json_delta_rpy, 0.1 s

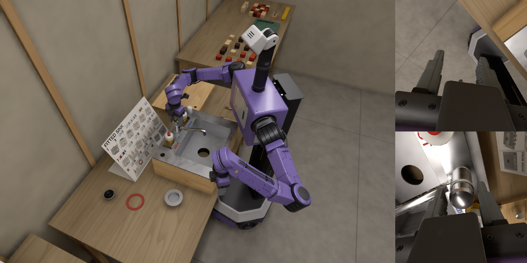R 462 -77 265, 0 0 -100, 73 -69 0, 48. L 340 399 327, 0 0 -100, 0 -100 0, 51. Base. Camera 541 917 1323, -13 -64 -76, -98 20 0

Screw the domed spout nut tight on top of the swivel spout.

{"right": {"rotation": {"roll": 0.0, "pitch": 0.0, "yaw": 1.0}}}
